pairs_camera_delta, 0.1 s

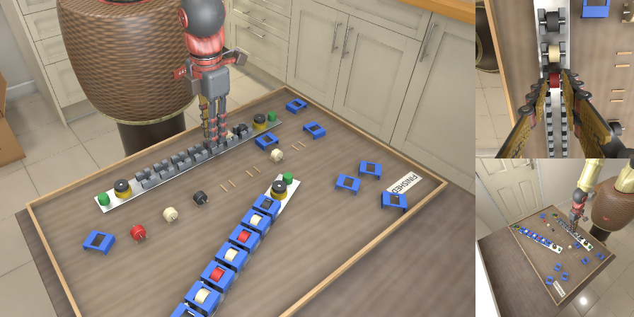R -59 -58 867, 2 74 68, 60 53 -59, 24. Base. Camera 599, -2 -74 -67

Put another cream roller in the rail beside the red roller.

position x=+4 y=-8 z=-8 grip=+6 | base forward=+0 left=+0 turn_left=+0.0
